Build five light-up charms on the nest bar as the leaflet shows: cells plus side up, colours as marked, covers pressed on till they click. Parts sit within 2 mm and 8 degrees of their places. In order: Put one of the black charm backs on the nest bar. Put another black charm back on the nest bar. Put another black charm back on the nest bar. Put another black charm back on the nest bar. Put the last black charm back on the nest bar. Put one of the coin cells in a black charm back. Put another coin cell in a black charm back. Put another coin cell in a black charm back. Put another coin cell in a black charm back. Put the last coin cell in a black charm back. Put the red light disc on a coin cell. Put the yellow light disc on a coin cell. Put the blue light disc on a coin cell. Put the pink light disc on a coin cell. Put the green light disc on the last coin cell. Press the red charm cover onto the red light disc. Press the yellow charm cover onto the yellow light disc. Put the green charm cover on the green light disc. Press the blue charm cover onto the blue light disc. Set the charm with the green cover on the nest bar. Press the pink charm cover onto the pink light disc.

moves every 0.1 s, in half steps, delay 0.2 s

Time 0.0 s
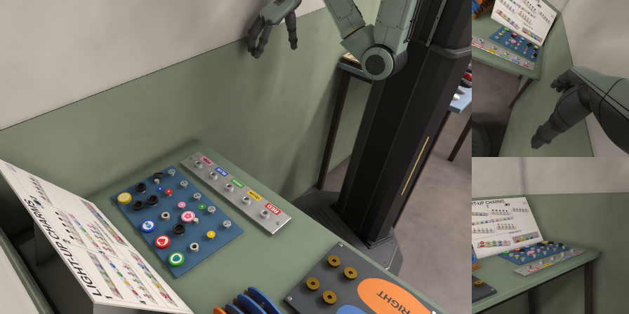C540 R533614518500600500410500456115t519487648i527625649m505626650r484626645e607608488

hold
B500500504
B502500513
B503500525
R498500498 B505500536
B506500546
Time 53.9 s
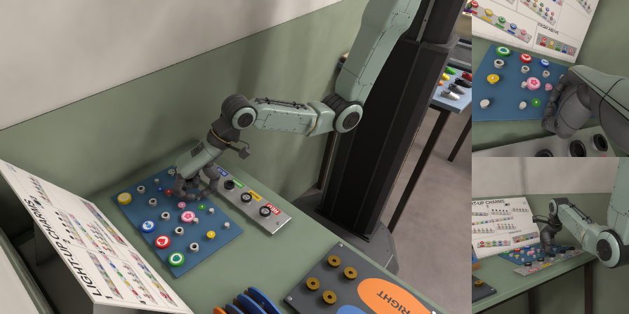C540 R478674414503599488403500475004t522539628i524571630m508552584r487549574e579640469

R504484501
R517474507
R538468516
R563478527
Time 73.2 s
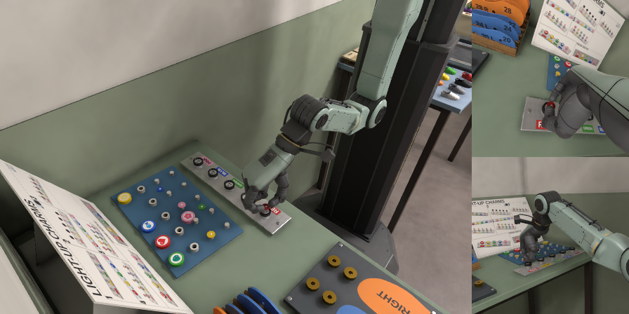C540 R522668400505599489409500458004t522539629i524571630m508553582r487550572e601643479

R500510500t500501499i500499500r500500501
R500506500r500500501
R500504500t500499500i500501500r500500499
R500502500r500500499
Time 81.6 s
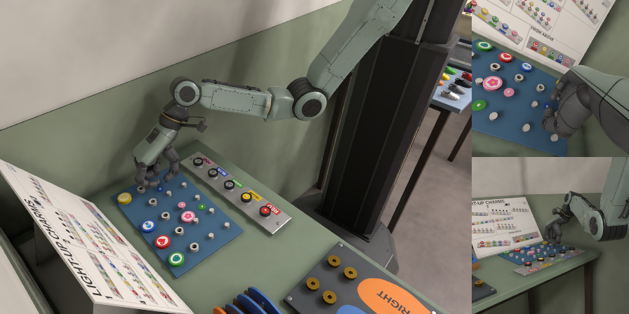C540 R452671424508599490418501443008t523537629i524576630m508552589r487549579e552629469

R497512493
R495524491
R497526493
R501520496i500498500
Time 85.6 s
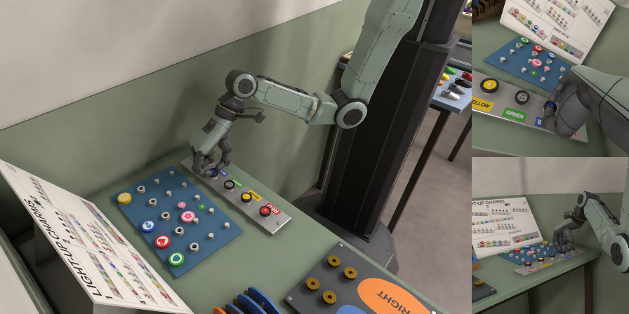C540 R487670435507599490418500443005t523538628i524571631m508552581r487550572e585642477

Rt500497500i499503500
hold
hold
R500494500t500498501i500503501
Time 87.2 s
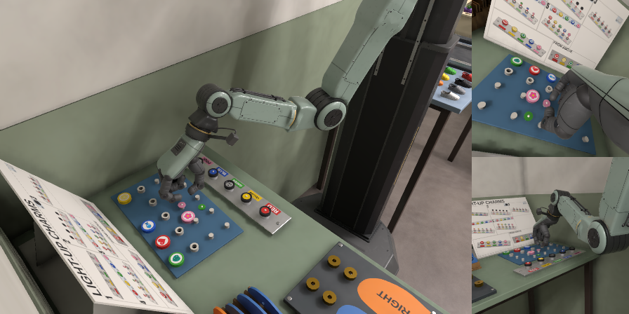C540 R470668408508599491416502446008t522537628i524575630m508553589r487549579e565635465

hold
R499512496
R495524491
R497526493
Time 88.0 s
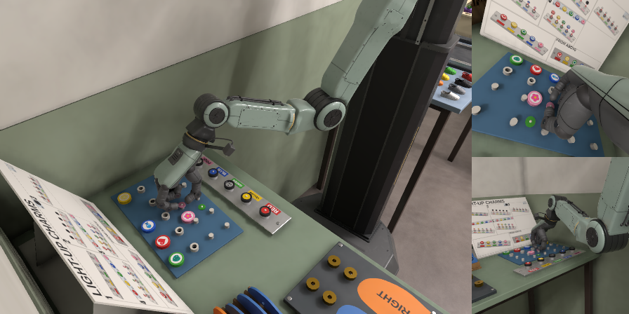C540 R468673406507599490416501446008t522537628i524575630m508552589r487549580e565635465

Rt500498500i500499500
Rt500500499i500498499m500500498r500500498
Rm500500496r500500496
Rt500503499i500498499
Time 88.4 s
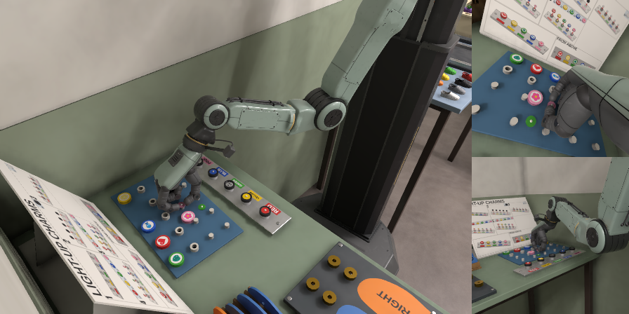C540 R468674406507599490416500447004t522540629i524572631m508552589r487549580e565635465

Rm500500496r500500496
Rm500500496
R500498500r500501497
R500494500
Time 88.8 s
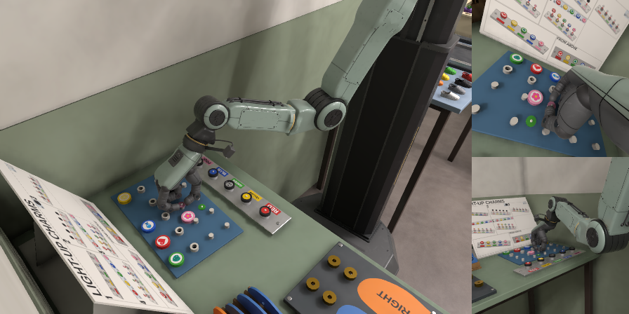C540 R468674406507599490415500447004t522539628i524572630m508552585r487549575e565635465

R500490500
R502486502
R504476517
R505470535
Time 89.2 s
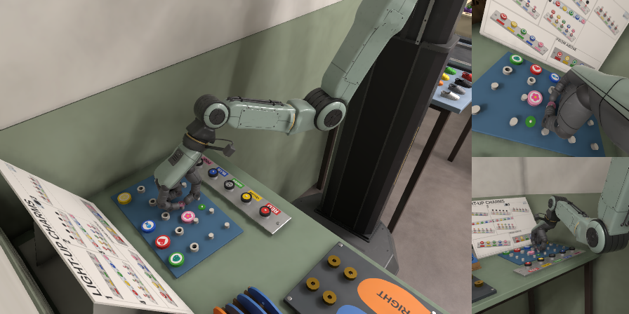C540 R468673406507599490415500447003t522540628i524572630m508552582r487550573e565635465

R510476560
R515490581
R517498591
R517500593
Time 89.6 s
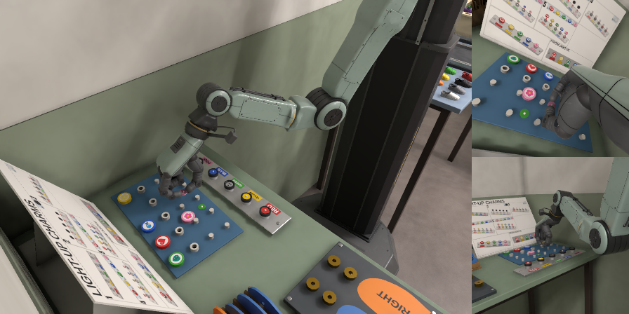C540 R470668414506599490415500447003t522540628i524572630m508552582r487550573e566636468

R517500591500500500500
R516502587
R514502575
R510500556
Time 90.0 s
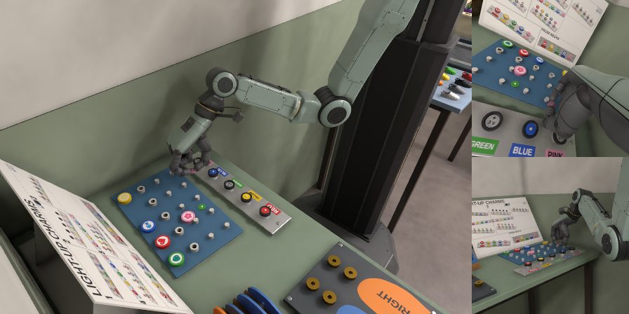C540 R474667434506599489415499447003t522540628i524572630m508552582r487550572e573639475

R504500531
hold
hold
hold
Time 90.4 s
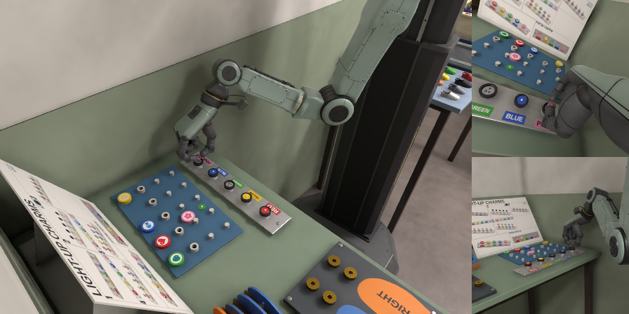C540 R476667447506599489415499447003t522540628i524572630m508552582r487550572e576640479

R500506500
R502514500
R502514500
R500510498t501502500
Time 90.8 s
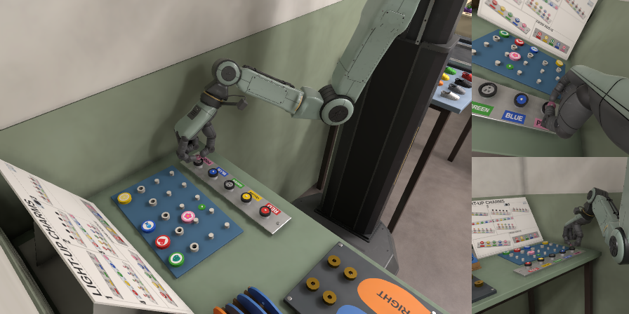C540 R476668447506599490415500447003t522540628i524572630m508552582r487550572e576640479

R500506500t500501500i500499500
R500504500t500499500i500501500
hold
Rt500498500i500501500
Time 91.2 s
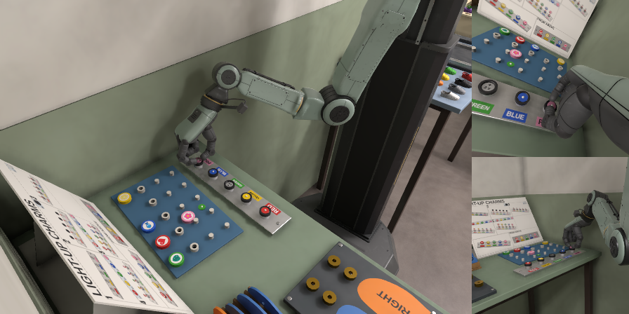C540 R476670446506599490415500447003t522540628i524572630m508552582r487550572e577640479

Rt500498500i500502500
Rt500497500
Ri500502500
hold
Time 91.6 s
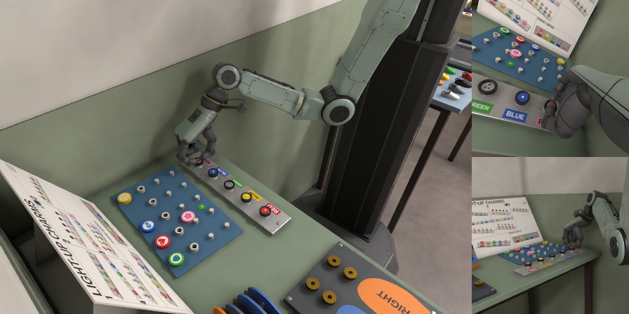C540 R476670446506599490415500447005t522539628i524573630m508552582r487550572e577640479

R500498500t500497501i499503500
R500494500
R501488496500502500500t500499500
R505482480500508500500t500501500m500500504r500499503
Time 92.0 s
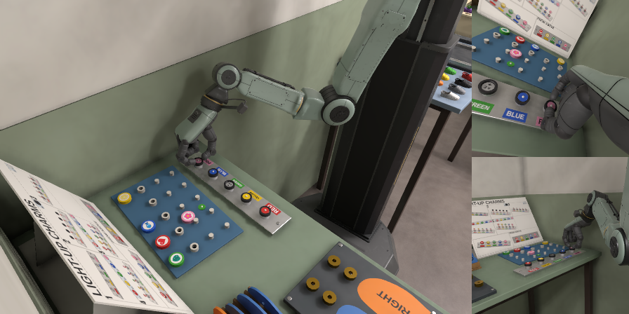C540 R476670446506599490415500447010t522535628i524576630m508552582r487550572e577640479

R508482461500512502500i500499500m500500508r500499507
R511488437500518502500m500500506
R514494419500522502500t500502499i500498499m500501500r500500501
R515498411497524504500t501500500i500500501m500500501r500500501
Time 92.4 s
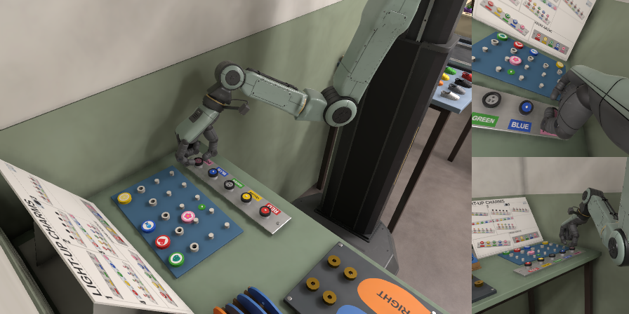C540 R477667440505599489412499453010t522536628i523576630m508552588r487548577e578640478

R517500409497524504500t500502500i500498500m499500500r500500499
R517506411497524504500m500500498r500500497
R516512417499524504500t500500501i500499500m500500501r500500501
R512518433499520504500i500501500m500500502
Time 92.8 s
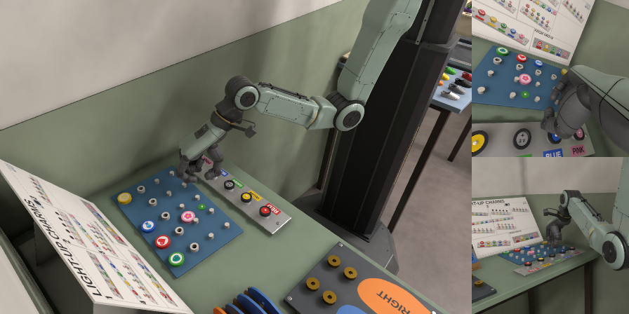C540 R480667421501599488405497470008t522537628i524575630m508552588r487549578e581641473

R508520455497514504500
R505514479
R503504492
hold
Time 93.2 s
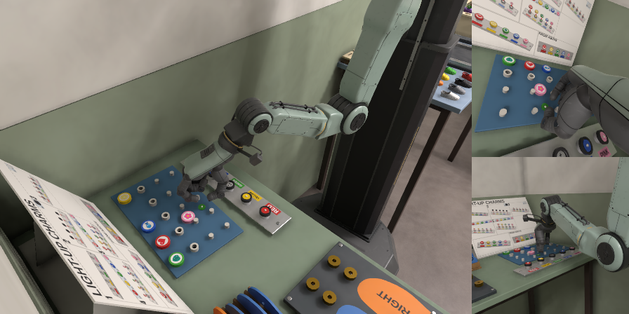C540 R482671408497599487402495483008t522537629i524576630m508552589r487548579e583641469

hold
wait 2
R497500504
hold
hold
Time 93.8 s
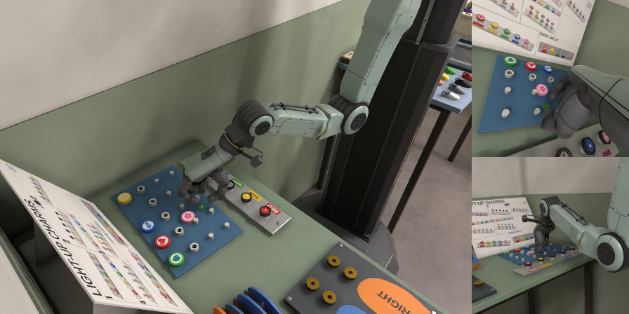C540 R482671407497599487402494483008t522537629i524576630m508552589r487549579e583641469

R500500500
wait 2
R496512497
R493524495
R495526495
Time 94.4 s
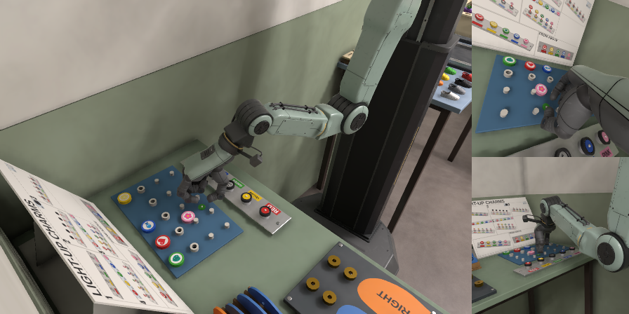C540 R482671408497599487402494483008t522537629i524576630m508552589r487549579e583641469

R498520498t500502499i500499500
R500514500t500505499i500495500
hold
R500504500t500503500i501495500
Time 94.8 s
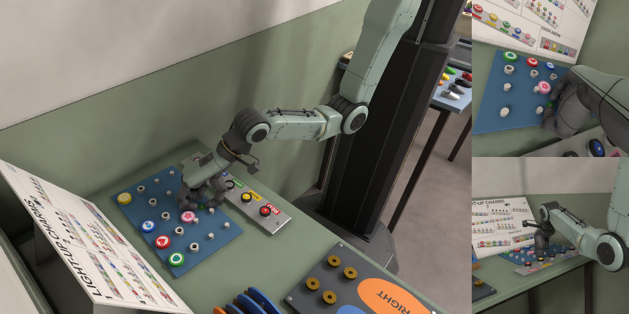C540 R481676407497599487402495483007t522537629i524575630m508552589r487549579e583641469

Rt500498500i500499499
Rt500500499i500498498m500500498r500500498
Rm500500496r500500496
Rt500501500i500497499
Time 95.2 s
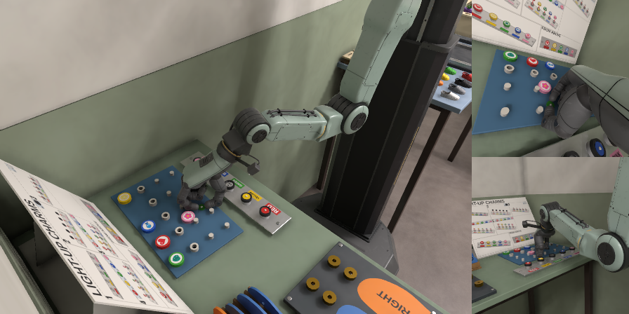C540 R481676407497599487402494483004t522539628i524572631m508552589r487549579e583641469

Rm500500496r500500496
Rm500500496r500501497
R502500500
R502496500
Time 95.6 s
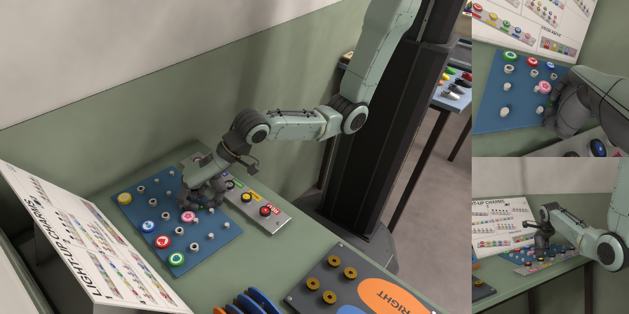C540 R481676407497599487402494483005t522539628i524572630m508552584r487549574e583641469

R500492500
R500486502t500503499m500501499r500500499
R505472505
R512460512
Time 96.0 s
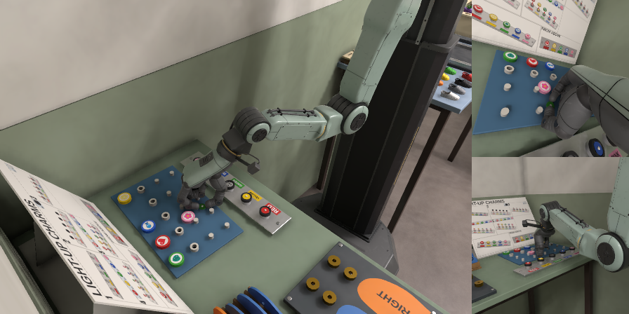C540 R481675407497599487402495483005t522538629i524571630m508552582r487550573e583641469

R532466529
R550478546
R559490553
R557496555
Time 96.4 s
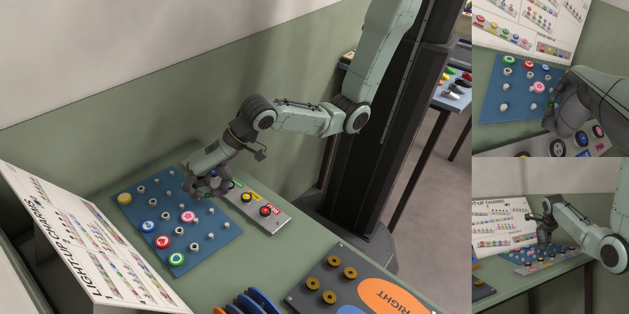C540 R486668412496599487402494483005t522538629i524572630m508553581r487550572e585641470

R548500545
R536502533
R518502517
R505502505
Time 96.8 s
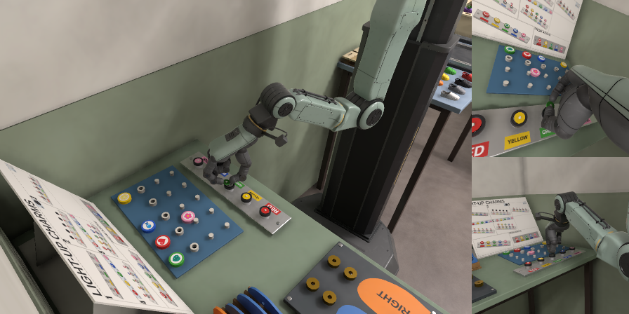C540 R498667422496599487402494483005t522538629i524572630m508553581r487550572e598643478

hold
hold
hold
hold
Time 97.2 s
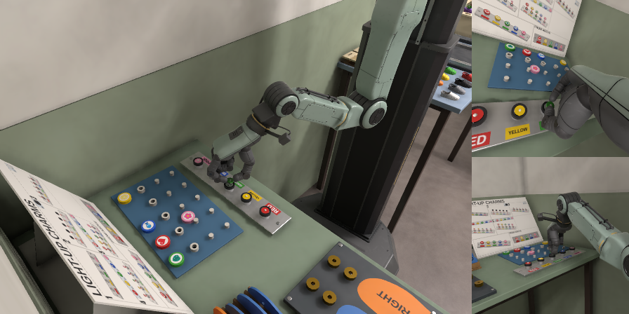C540 R499668423497599487402494483005t522538629i524572630m508553581r487550572e600643480

R498508502
R496514501
R498514502
R500508500
R500506500t500501500i500499500
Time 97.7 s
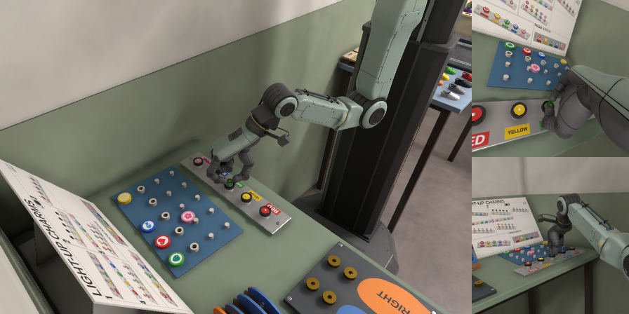C540 R499669424497599487402495483005t522538629i524572630m508553581r487550572e601643480

Rt500499500i500501500
hold
Rt500498500i500501500
Ri500502500
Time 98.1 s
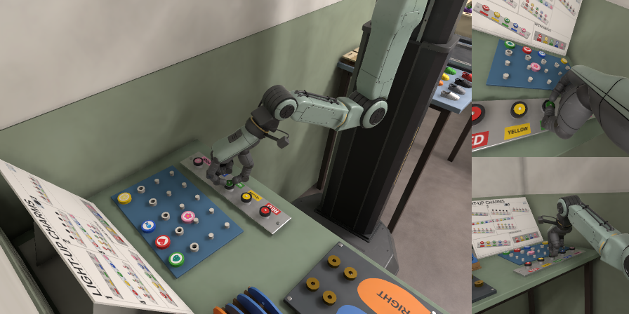C540 R498670424497599487402494483005t522538628i524572631m508553581r487550572e601643480

Rt500497501
hold
Rt500497501
hold
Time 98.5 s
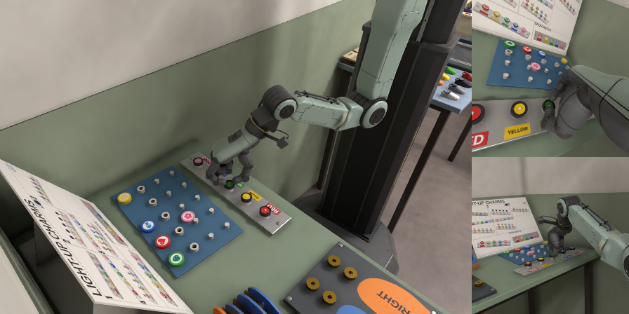C540 R498670424497599487402494483007t522537628i524574630m508553581r487550572e601643480

Rt500498501
hold
Rt500498502
hold
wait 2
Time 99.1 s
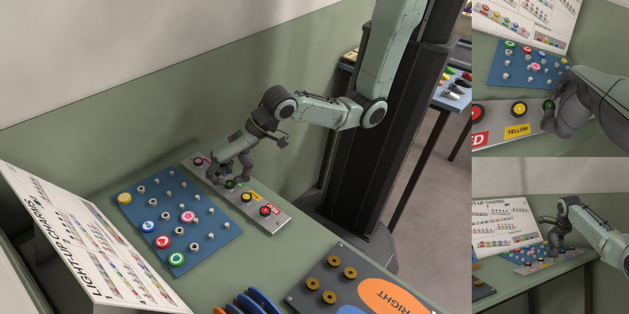C540 R498670424497599487402494483009t522536628i524574630m508553581r487550572e601643480

hold
hold
hold
hold
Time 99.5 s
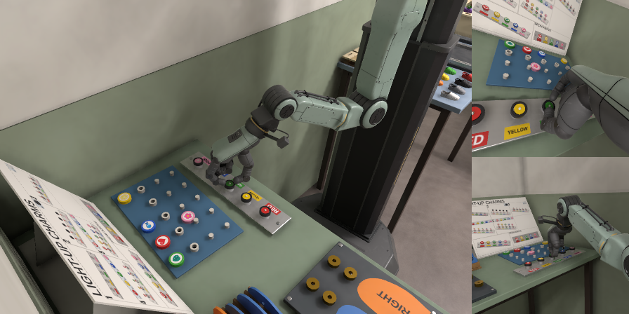C540 R498670424497599487402494483009t522535629i524574630m508553581r487550572e601643480

Rt500499501
hold
hold
hold
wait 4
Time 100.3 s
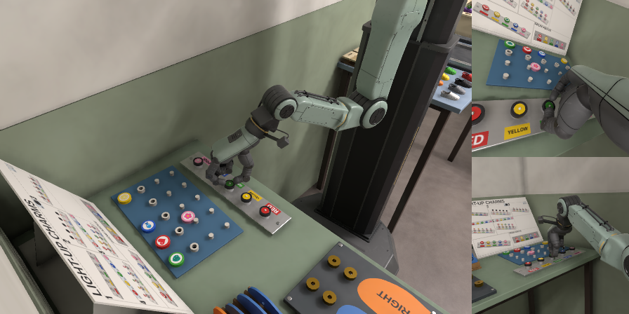C540 R498670424497599487402494483009t522536629i524574630m508553581r487550572e601643480

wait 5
Rt500499500
hold
hold
hold
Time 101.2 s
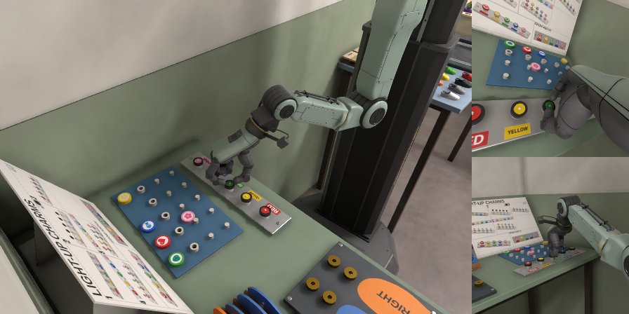C540 R498670424497599487402494483009t522536628i524574630m508553581r487550572e601643480

Rt500499500
hold
hold
hold
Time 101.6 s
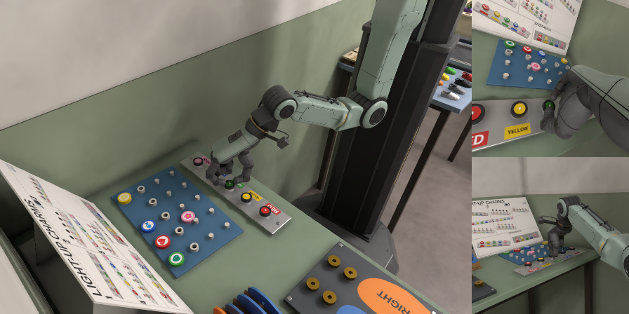C540 R498670424497599487402494483009t522535628i524574630m508553581r487550572e601643480

Rt500500499
hold
Rt499500500
Rt500498501i499503500m500500501r500500501
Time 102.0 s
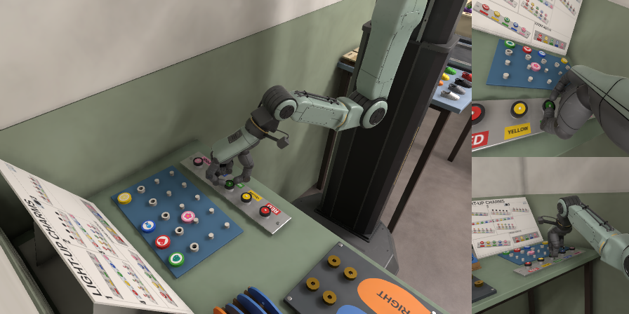C540 R498671424497599487402494483010t522535627i524574630m508553581r487550572e601643480

R500494500t500495502i499507500m500499504r500499503
R498488498500502498500t501491503i499509500m500499506r500499505
R486484484502504498500t500494501m500500506r500499505
R469480463504506501500t500498500m500500504r500500504
